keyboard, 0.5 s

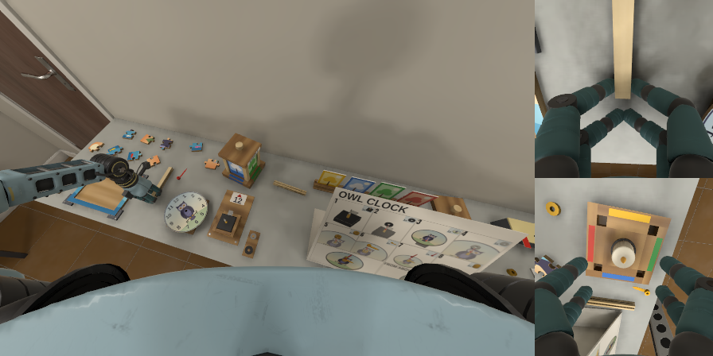R 718 542 -89, -1 100 0, -14 0 -99, 75, tips 18 -45 131, 19 45 131, -19 45 131, -19 -45 131. L -457 651 287, 0 100 0, 97 0 -23, 11, tips 19 12 131, 19 -14 131, -19 -6 128, -19 6 128. Base. Head 0 60. Camera 669, 0 87 50, 100 0 0

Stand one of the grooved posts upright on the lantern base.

L> d5 r59 w22 i9 l2 x11 thumb 0 5 2 index 0 -8 3 middle 0 -7 3 ring 0 7 3
